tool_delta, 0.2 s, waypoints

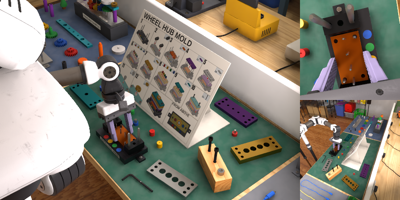R -88 944 974, 16 96 -22, -80 -1 -61, 49. Base. Camera 1861, 0 64 77, 100 0 0

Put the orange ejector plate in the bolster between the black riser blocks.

R500500499500500500513 B500500500
